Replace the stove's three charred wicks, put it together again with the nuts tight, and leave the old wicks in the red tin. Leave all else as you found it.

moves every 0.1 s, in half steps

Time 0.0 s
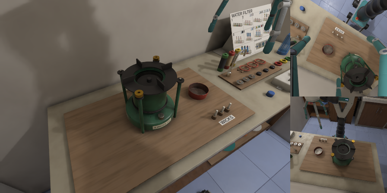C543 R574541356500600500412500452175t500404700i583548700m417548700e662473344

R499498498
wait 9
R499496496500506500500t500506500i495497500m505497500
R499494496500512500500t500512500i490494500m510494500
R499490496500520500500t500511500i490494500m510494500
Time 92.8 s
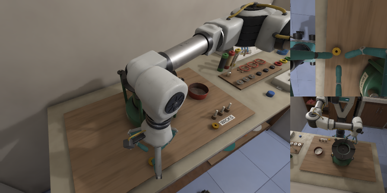C543 R506618306492600500492499600035t500476667i521512667m480512667e578537363

R509378539502486511500m499500500
R509378539504486511500
R509378539504486511500
R511378542504484511500
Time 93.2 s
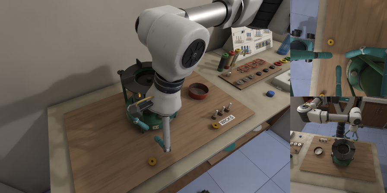C543 R507596313484599501484497599036t500476667i521512668m479512667e588526368

R511384548504484511500
R513390559504484511500
R515406576504486511500
R517422592505486512500
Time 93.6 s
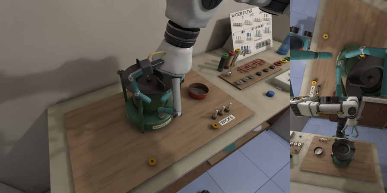C543 R509577323477597501475493597036t500476667i521512668m479512667e599519371

R520448607505486512500
R524472617505484512500
R524488623505484512500
R524494623505486512500e586526512
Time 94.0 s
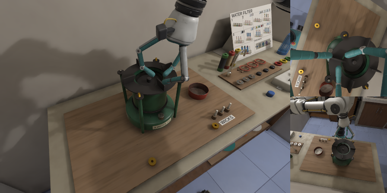C543 R512571343470595501467489594036t500476667i521512668m479512667e614521374

R523494621507486512500e583520507
R522496614507486512500
R517496594507486512500
R512498569508486510500
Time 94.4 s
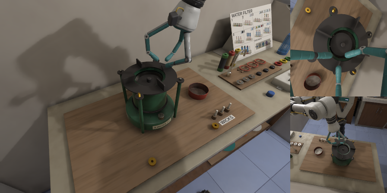C543 R516570364463593501460483590036t500476667i521512668m479512667e627524375

R507498539
R503498515503496503500
hold
hold
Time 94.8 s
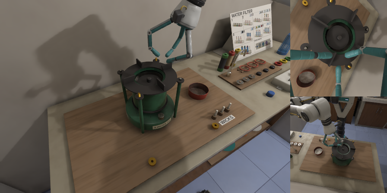C543 R516570369460592502457480588036t500476667i521512668m479512667e630526375

hold
R499512496t500502501i497499500m502499500
R499526496t500504501i495498500m504498500
R501542496t500505500i495498500m504498500
R501546496t500504500i497498500m504498500
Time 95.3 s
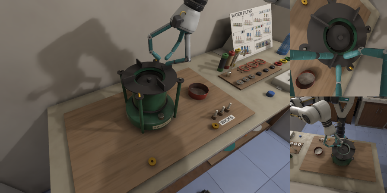C543 R516573369460592502457480588027t500480668i517510668m482510667e631528375

R501546496t500504498i496497498m504498498
R499540498t500501500i499499500m501499500
R499526498
Rm500500501
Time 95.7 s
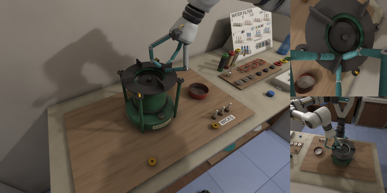C543 R516581369460592502457480588021t500483667i514508667m485509666e632531375

R500504498m500500501
hold
hold
Rt500504501i496498500m503498501
hold
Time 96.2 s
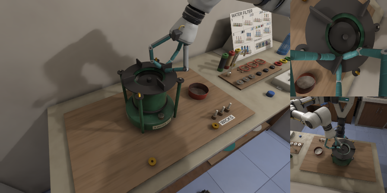C543 R517581369461592502457480588018t500485667i514508668m487509666e632531375

Rt500504501i496497500m503497501
Rt500504501i496497500m503497501
Rt500504501i496497500m503497501
Rt500499500i495497499m503497501
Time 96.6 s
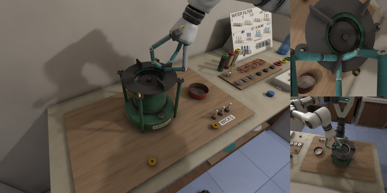C543 R517581369461592502457480588008t500491667i509506668m491506667e632531375

Rt500498500i495496499m498500501
Ri495496499
Ri495496499
Rt500508495i490493492m510493494
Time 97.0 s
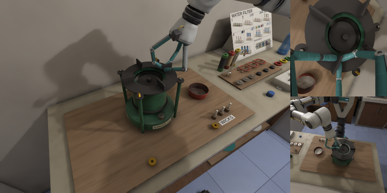C543 R516581369461592502457480588005t500490667i504505669m492506666e632531375

Rt500518488i481487483m521487485
Rt500524482i475483475m527483478
Rt500522484i474483476m526484479
Rt500519488i477485481m523486483
Rt500515491i481487485m519488487
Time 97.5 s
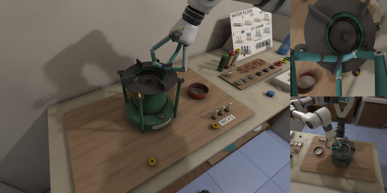C543 R517581369461592502457479588001t500492664i503504667m494504665e632531375

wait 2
R499498498499502506500
R499496498500502510500
R499496496499504514500
R499496496499504514500t500518489i479486482m522486484
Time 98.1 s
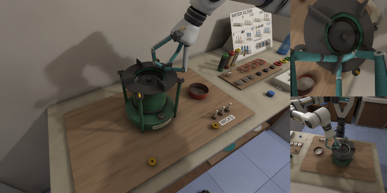C543 R516581369457590503459477588001t500492665i503504667m494504666e634533375

R497492495499504514500t500519488i477485481m523486483
R499488498499502512500t500521485i475484478m525484480
R497478497t500522484i474483476m526484478
R499468496499500506500
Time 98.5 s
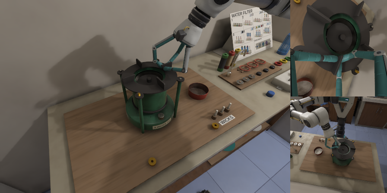C543 R516580369451587504462475589000t500492664i503504666m495504666e638534375

R499462496
R499464496i474483477
R499472496
Rt500522484
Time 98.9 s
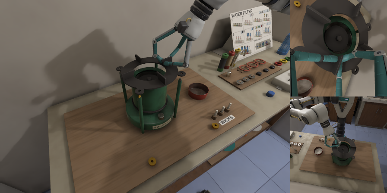C543 R516574369450586503463475589000t500492664i503504666m495505666e638532375

hold
R500496498
hold
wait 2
R496480491500500502500
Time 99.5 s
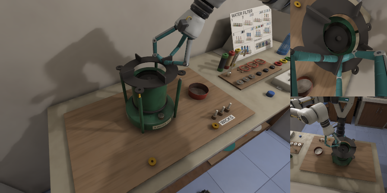C543 R516574369450586503463475589000t500492664i503504666m495505666e638532375

R490466483
R472462454
R454474427
R437488401501500502500e427480503
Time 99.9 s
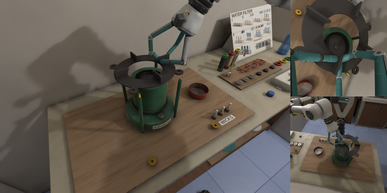C543 R510569361449586503463475589000t500492664i503504666m495505666e633529375

R431498393e420476499
R428500388e416480498
R430500389
R430502389499500504500
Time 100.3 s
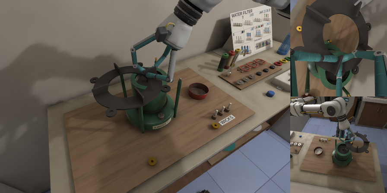C543 R498570343449586504463474589000t500492664i503504666m495505666e617525375

R429500391
R430504389
R431508391501500502500
R436530398
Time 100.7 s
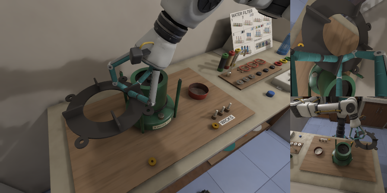C543 R486571324448585505464473589000t500492664i503504666m495505666e598522371

R442552408
R453580423500502502500
R461596437
R477610460501500504500
